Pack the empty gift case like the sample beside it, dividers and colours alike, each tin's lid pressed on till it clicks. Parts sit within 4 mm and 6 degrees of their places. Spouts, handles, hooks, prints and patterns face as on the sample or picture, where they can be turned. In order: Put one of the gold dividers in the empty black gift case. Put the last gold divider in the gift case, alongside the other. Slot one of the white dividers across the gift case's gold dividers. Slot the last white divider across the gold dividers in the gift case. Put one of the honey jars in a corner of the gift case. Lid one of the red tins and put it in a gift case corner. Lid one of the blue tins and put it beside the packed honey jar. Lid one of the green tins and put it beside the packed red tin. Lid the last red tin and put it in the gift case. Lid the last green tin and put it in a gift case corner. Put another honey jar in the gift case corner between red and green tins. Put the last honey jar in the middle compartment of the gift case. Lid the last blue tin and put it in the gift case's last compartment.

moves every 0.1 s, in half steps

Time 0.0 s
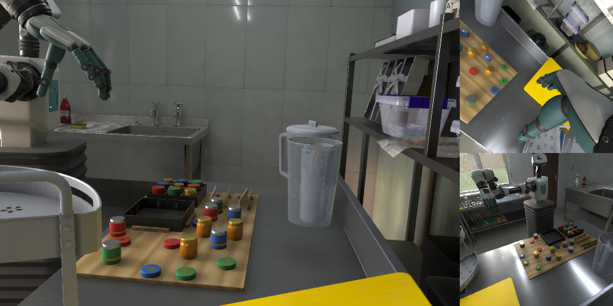C510 R427504442500600500600500507096t515488623i521606624m504606625r487607622l472604602e346498475

R497498505
hold
Ri501500500r500489501l500498501
Ri502500500m501500500r500458494l502476507
Rm502500500r502437467l506446496
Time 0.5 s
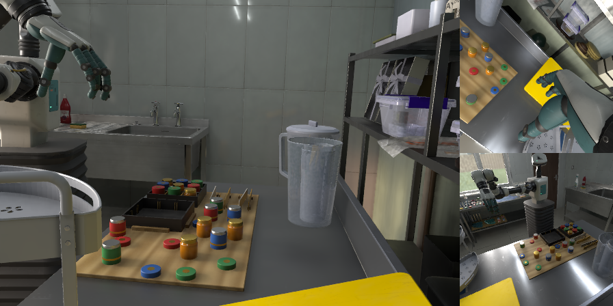C510 R427504442500600500600500507096t515488623i522605624m504606625r487588622l472596606e346498475

Rm502500500r503452448l507440467
Ri501500500l505464455
Rr501497481l501491466
Rl500501485
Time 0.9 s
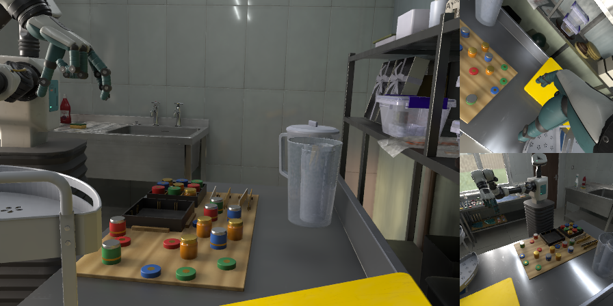C510 R427504442500600500600500507096t515488623i524605624m506606625r490539570l479538563e346498475

Rt500501500i500499500m500499500r500500495
R499500504t500512501i500485501m500488500r500501496
R501502504i500485501e496492499
R501502504t500514501i500488500m500488500e494490500
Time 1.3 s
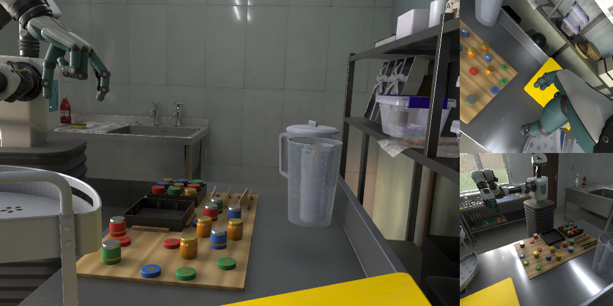C510 R428505442500600500600500507079t515499624i524591625m506595625r490540566l479539560e346497475

Rt500512500i500489500m500488500
Rt500513500i500488500m500488500
Rt500513500i500488500m500488500
Rt500511500i500488500m500488500
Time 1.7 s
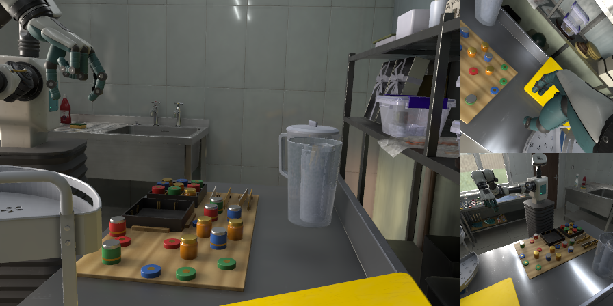C510 R428505442500600500600500507048t515515625i524576625m506580625r490540566l479539560e345496475

Rt500510500i500488500m500488500
Rt500509500i500488500m500488500
Rt500510500i500494500m500488500
Rt500510500i500494500m500494500
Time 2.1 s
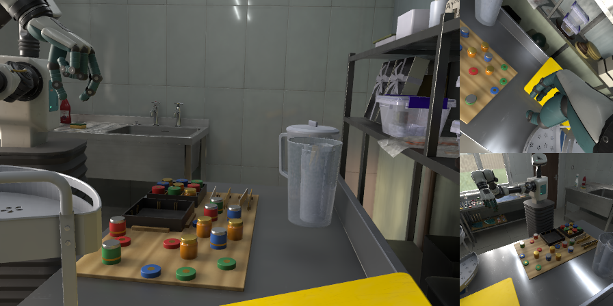C510 R428505442500600500600500507022t515527625i524564626m506564626r490540566l479539560e345496475

Rt500504500m500494500
Rt500504500
Rt500506498i499496498m500496498l500501499
Rt500503500i500499500m500499500 B503502504
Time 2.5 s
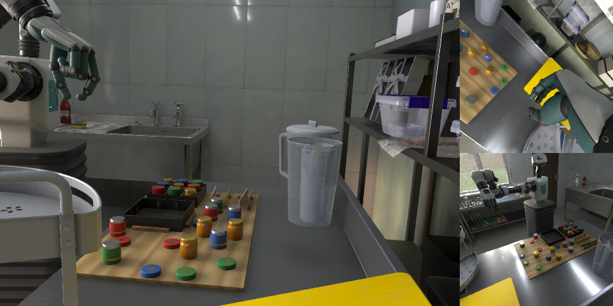C510 R428505442500600500600500507010t515534624i523559625m506559625r490540566l479539560e345496475

B511506515
B522513530
B530518541
B531518541
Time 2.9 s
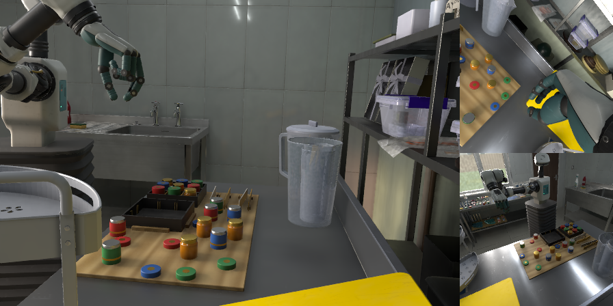C510 R446505455500600501599500514012t515533625i524560626m506560626r490540566l478539559e362496482

B524514531
B511507514
hold
hold
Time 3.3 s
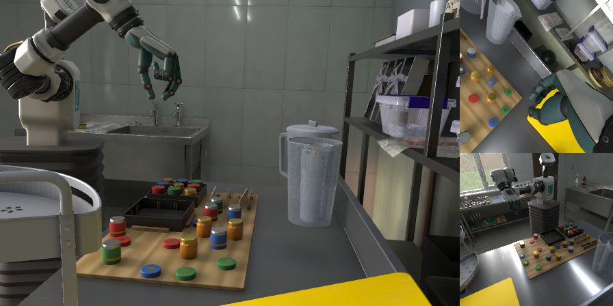C510 R462504467500600500598500520012t515533625i524560626m506560626r490540566l478539559e375496488

hold
hold
hold
hold
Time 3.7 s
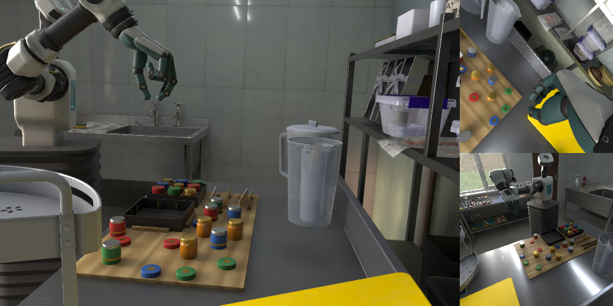C510 R461505467500600500598500520012t515533625i524560626m506560626r490540566l478539559e374496488

hold
hold
hold
hold
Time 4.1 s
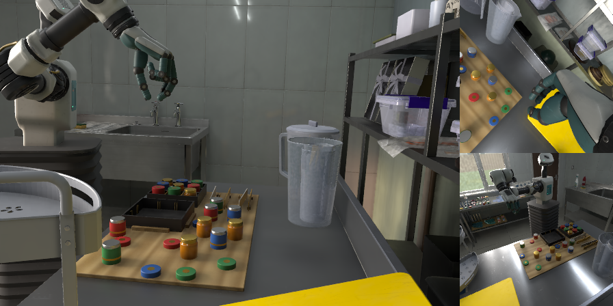C510 R461505466500600500598500520012t515533625i524560626m506560626r490540566l478539559e375496488

E498500
E482500
E457501
E435502
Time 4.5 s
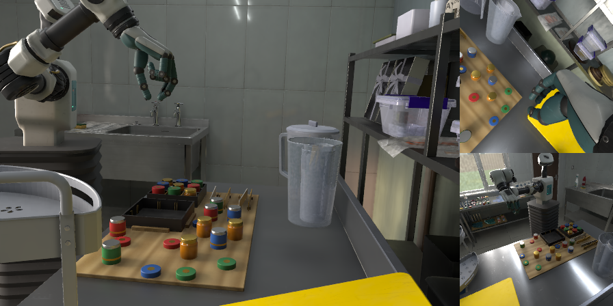C510 R461505467500600500598500520012t515533625i524560626m506560626r490540566l478539559e375496488

E433502
E452501
hold
hold
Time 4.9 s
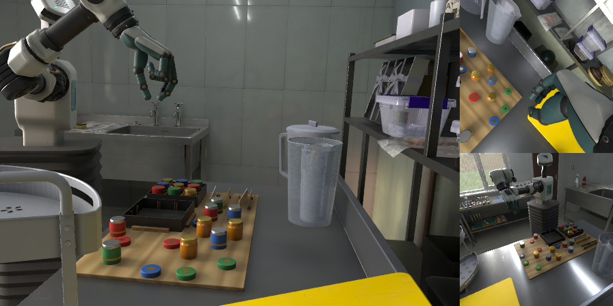C510 R461505467500600500598500520012t515533625i524560626m506560626r490540566l478539559e375496488

hold
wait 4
R497500504
R501504502
R505508502500502500500
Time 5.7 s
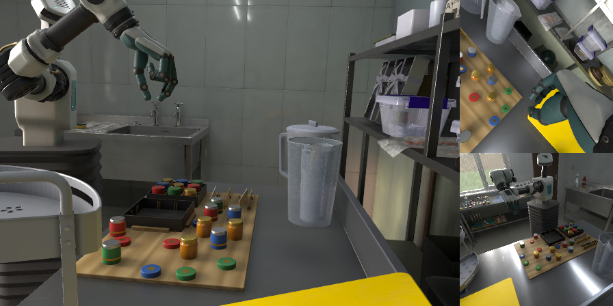C510 R461505467500600500598500520012t515533625i524560626m506560626r490540566l478539559e375497488

R509514500502504499500e514520502
R513520500502504499500e522528505
R520526499502504499500e527536505
R525532501502506499500e531536509
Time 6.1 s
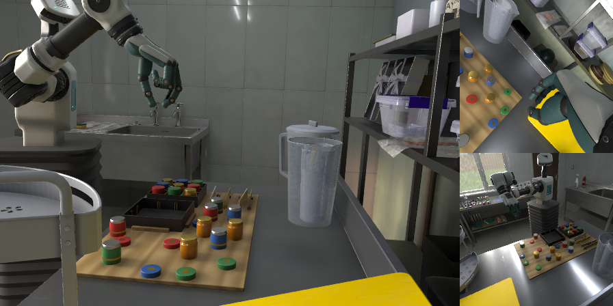C510 R464509466500600501598499518012t515533625i524560626m506560626r490540566l478539559e378501489

R529536504502508499500
R533542508503508501500
R537544513503508501500
R546548522503506501500
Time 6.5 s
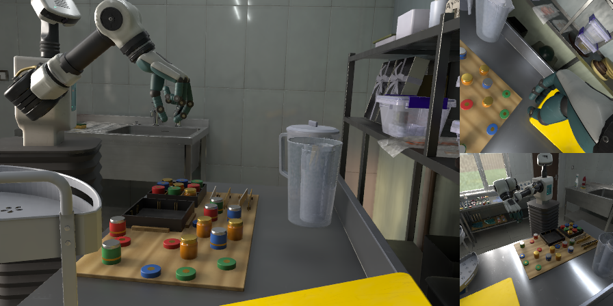C510 R471518467500600504599499512012t515533625i524560626m506560626r490540566l478539559e386509492

R552550528503508501500
R558552536504508503500
R562556545504510503500
R567562556504510503500
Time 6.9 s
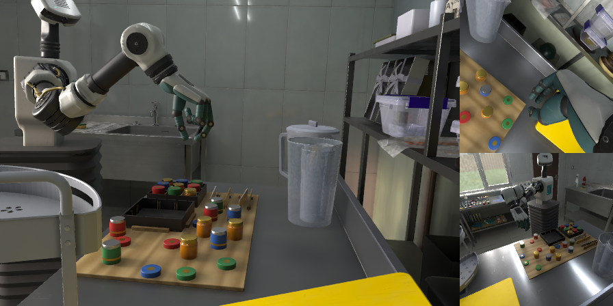C510 R483529473499600507600500507012t515533625i524560626m506560626r490540566l478539559e398519500

R572570565503512505500
R575578577504514505500
R575584590503516505500
R572586598503516505500
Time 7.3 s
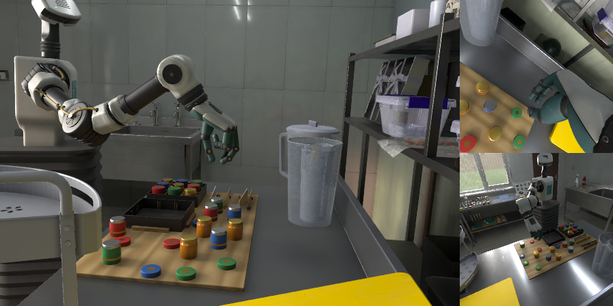C510 R498544487496599510600504497012t515533625i524560626m506560626r490540566l478539559e410529513

R569584609501514506500
R564578618500512504500
R557574626500510504500
R551566633497508504500
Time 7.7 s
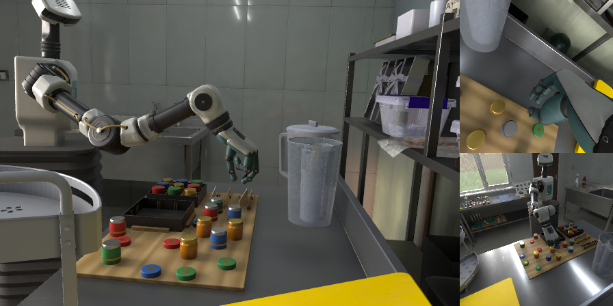C510 R510559506493599511599508490012t515533625i524560626m506560626r490540566l478539559e419538531

R547560637497508504500
R540552641496506502500
R533544644496504500500
R526536645495502498500
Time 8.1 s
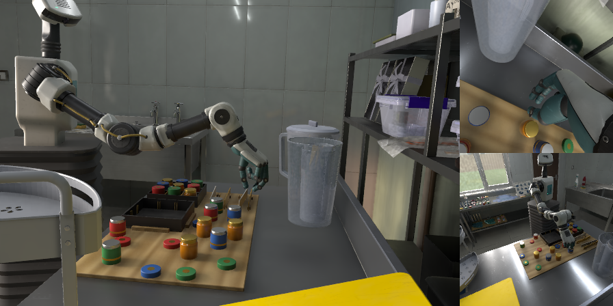C510 R520572537492599509598510485012t515533625i524560626m506560626r490540566l478539559e424543552

R521526643495500498500
R515520640494500496500
R510514635494498496500
R505510629494498496500
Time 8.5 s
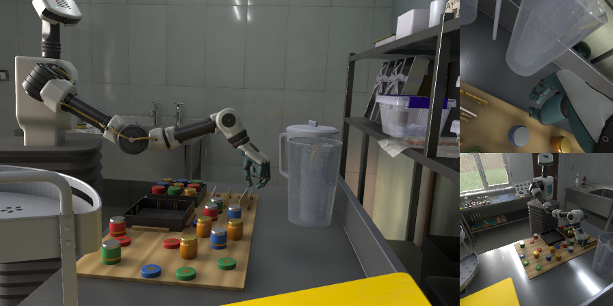C510 R524578564493600505598508484012t515533625i524560626m506560626r490540566l478539559e425545570

R502502622496496495500
R497498613496496495500
R495494603497496495500
R494492592497498495500
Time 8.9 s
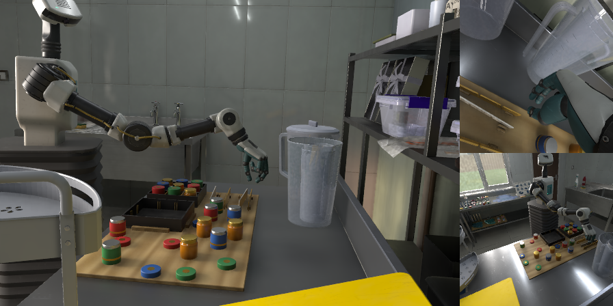C510 R524578587496600502599504486012t515533625i524560626m506560626r490540566l478539559e423544584

R492492580497496495500
R492490566497496495500
R492492553
R492494539498498496500
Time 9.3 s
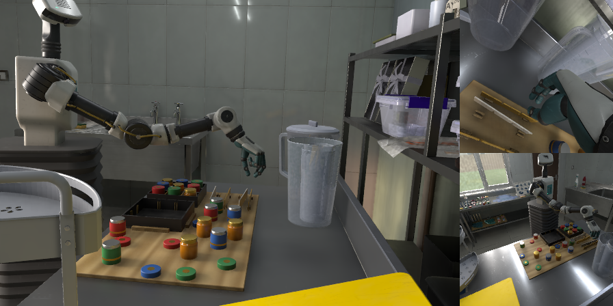C510 R523577600499600501599501488012t515533625i524560626m506560626r490540566l478539559e421544592

R496494524
R497494512
hold
R496496502
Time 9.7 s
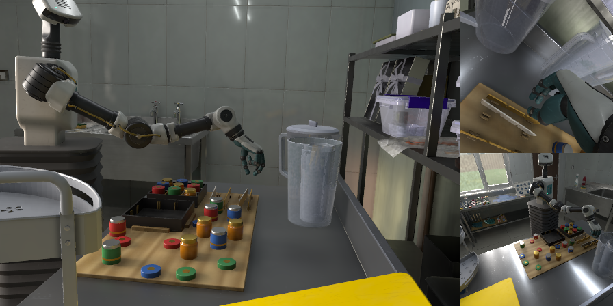C510 R523577603500600500599500489012t515533625i524560626m506560626r490540566l478539559e421543594

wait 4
R496494502
R495492503
hold
hold
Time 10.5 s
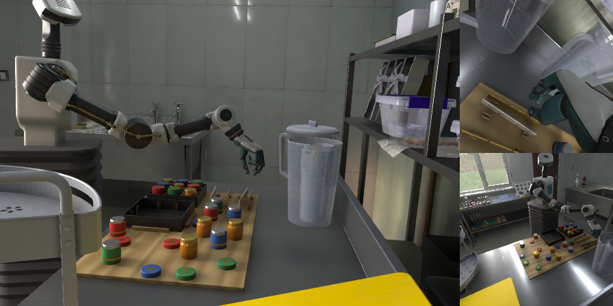C510 R523576603500600500599500489012t515533625i524560626m506560626r490540566l478539559e420544594

hold
R498518501500498500500t500502499i500499499m500499499
R500540500500494500500t500506498i500496499m500497498r500500499
R499562498t500501500i500499500m500499500r499500500
R499568498500496500500t500505499i499498500m500498500r500500499
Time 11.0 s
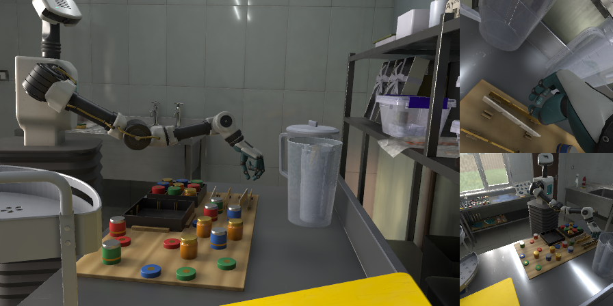C510 R523583603500600500600500492006t515537623i524557625m506558624r490540566l478539559e420545594

R497564499t501510497i499496498m500495498r500500497l500500498
R498550501t500498500i500501500m500500501r500500501l501500500
R498532501t500494502m500502501
R496522502r500500502l500500501
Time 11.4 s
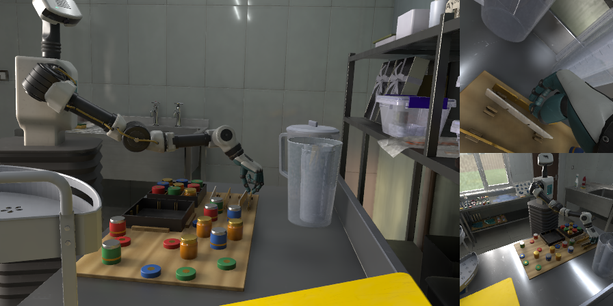C510 R523595603499600500600501493005t515538623i523558625m506557625r490540566l479539559e420546593

R498514501
R498514501
R500512500
R501510502
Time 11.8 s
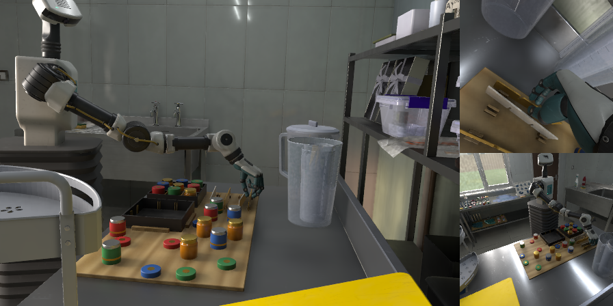C510 R523598603500600500600500493008t515535625i523558625m506558625r490540566l478539559e420546592

R501504502
hold
hold
hold
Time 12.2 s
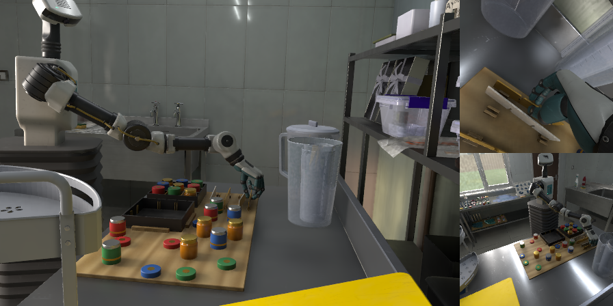C510 R524599603500600500600500492008t515535625i523558625m506558625r490540566l478539559e420545592

Rt501508499i498496499m499495499
hold
Ri498495499m499495499
Rt501508497i499495499m499498499
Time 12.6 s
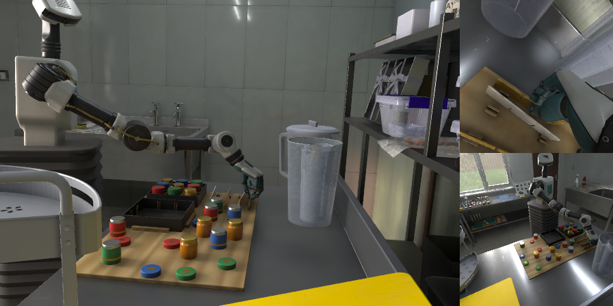C510 R524599603500600500600500492000t516539624i521554624m505554625r490540566l478539559e420545592

Rt501512496i499495499m499497499
Rt501514495i499494498m499495497
Rt501516494i499493497m500494497
Rt502517493i500493497m500493496
Rm501493496
Rt502517493i500493497
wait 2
R498484501
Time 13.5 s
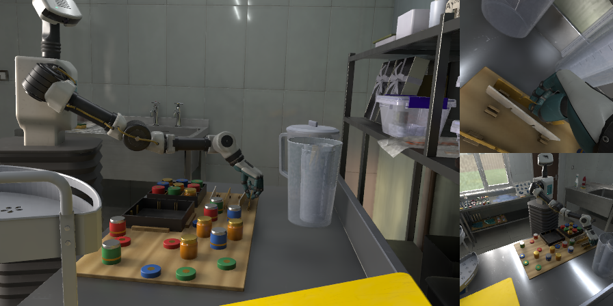C510 R524599603500600500600500493000t516540624i521553624m504553624r490540566l478539559e420545592

R498472501
R498464501
R496466502
R496476502
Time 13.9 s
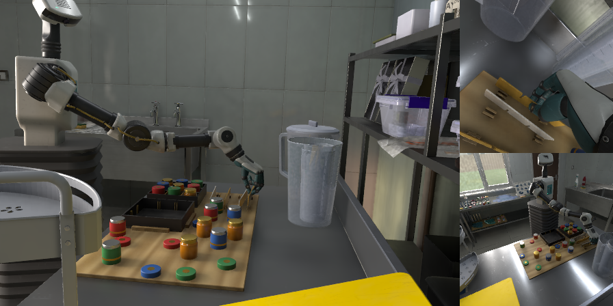C510 R524594603500600500600500492000t516541624i521554624m504553624r490540566l478539559e420545593

hold
hold
hold
R496490502
R498476501e502476499
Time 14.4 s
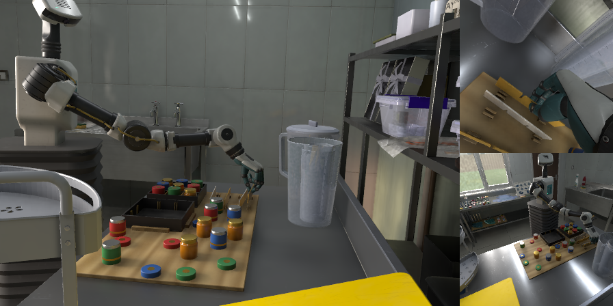C510 R524593603500600500600500492000t516541624i521554624m504553624r490540566l478539559e420546593

R498460501e504452498
R498442501e504434498
R496438502e502434499
R496446502e502440499
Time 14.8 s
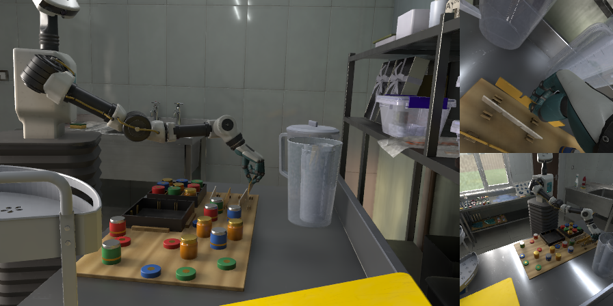C510 R524583603500600500600500492000t516541624i521554624m504553624r490540566l478539559e420536593

R496456502e501444497
R496458500e501446497
R496454500e501442497
R496452502e502440499
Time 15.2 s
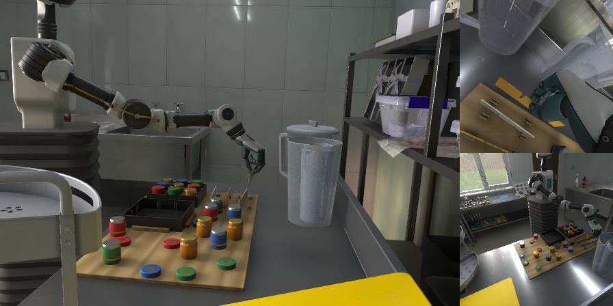C510 R524575603500600500600500492000t516541624i521554624m504553624r490540566l478539559e420525592

R496460502e504440498
R496472502e504452498
Re504476498
hold
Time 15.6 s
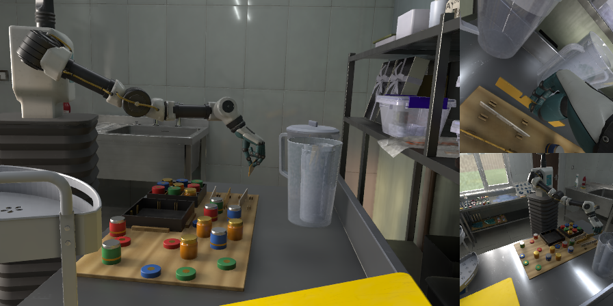C510 R524569603500600500600500493000t516541624i521554624m504553624r490540566l478539559e420516592

R498500501
hold
hold
R478494491
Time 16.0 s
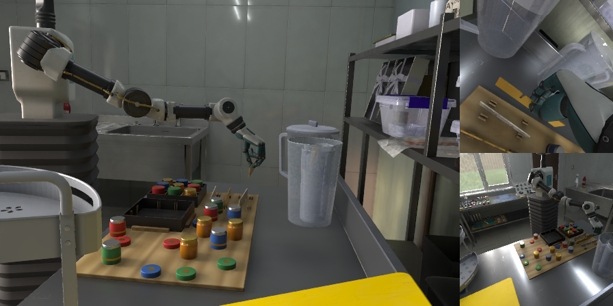C510 R524570603500600500600500492000t516541624i521554624m504553624r490540566l478539559e420517592

R455494477
R433498464
R426494458
R415496453
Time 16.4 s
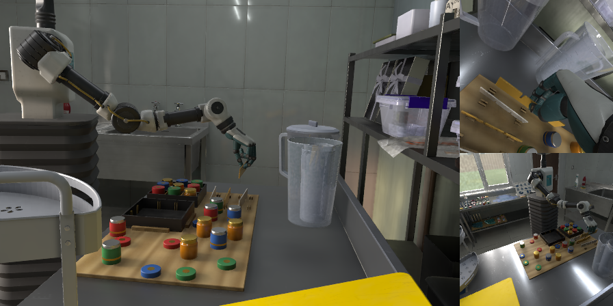C510 R513570597500600500600500492000t516541624i521554624m504553624r490540566l478539559e410532590

R405494446500502500500
R397496439
R393496436501502502500
R391496437
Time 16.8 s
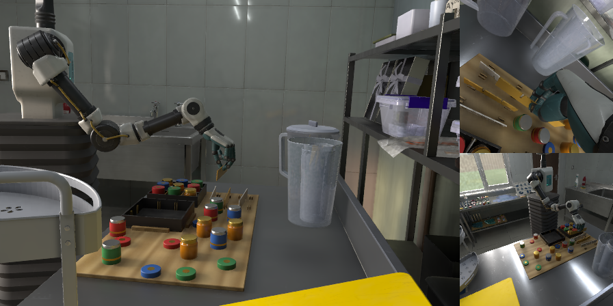C510 R494570585500600501600500491000t516541624i521554624m504553624r490540566l478539559e395547584

R392496439503502501500
R394496438
R394496438
R391496437500500500500
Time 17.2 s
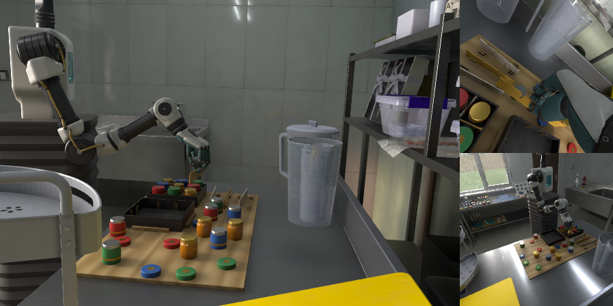C510 R473570573501600502600500490000t516541624i521554624m504553624r490540566l478539559e378557573

R392500439500502500500
R395510440
R399524440
R409542446
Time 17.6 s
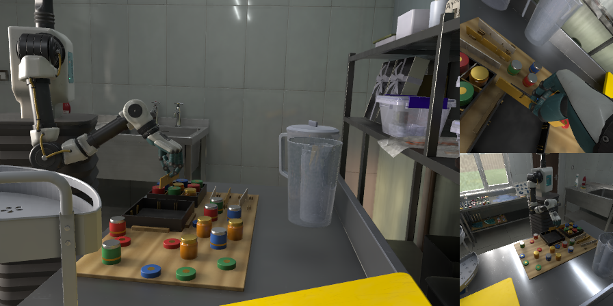C510 R453572561501600502599499489000t516541624i521554624m504553624r490540566l478539559e357560554

R426558458
R449564474
R471558487
R489540496500502500500
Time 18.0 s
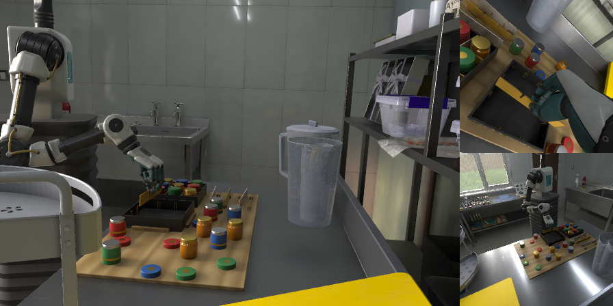C510 R441584554501600502599499490000t516541624i521554624m504553624r490540566l478539559e341556542

R498520501
hold
hold
hold
hold
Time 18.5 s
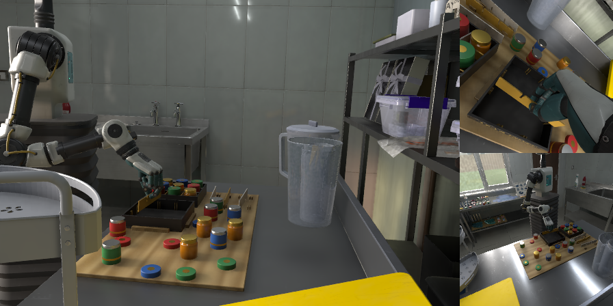C510 R441587554501600502599499489000t516541624i521554624m504553624r490540566l478539559e339556542

hold
R504498505
hold
R504498503
hold
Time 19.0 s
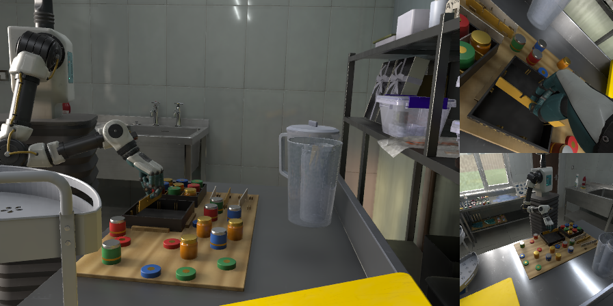C510 R442587554501600502599499489000t516541624i521554624m504553624r490540566l478539559e340557543

hold
hold
R500498504501496497500
R500498504501492497500
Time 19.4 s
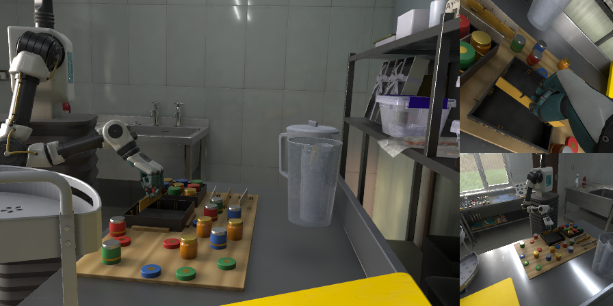C510 R442587554502600503600499490000t516541624i521554624m504553624r490540566l478539559e340556542

R499498503500492496500
R501498502500494496500
R499500503501494497500
R499500503501494497500
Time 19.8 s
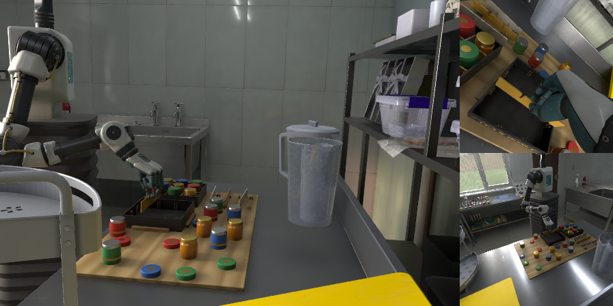C510 R441587554504600503600496495000t516541624i521554624m504553624r490540566l478539559e338555540

hold
R501500502499496498500
R501504502499494498500
R499506503
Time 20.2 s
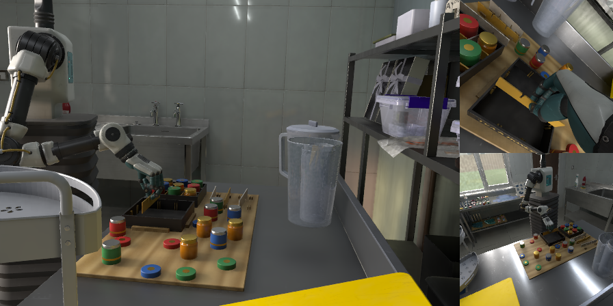C510 R442588554505600503600495499000t516541624i521554624m504553624r490540566l478539559e338554538

R499504503499498498500
hold
hold
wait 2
R501500502
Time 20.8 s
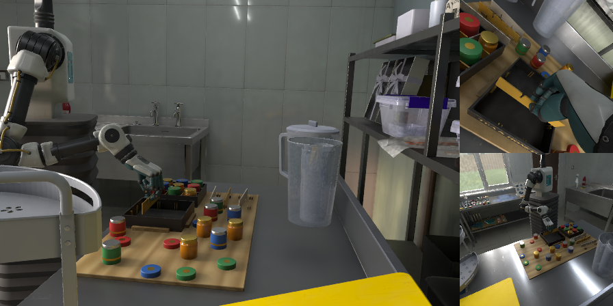C510 R441588554506600503600494499000t516541624i521554624m504553624r490540566l478539559e337554538

R501502502
R501502502
R501504502
R499504503
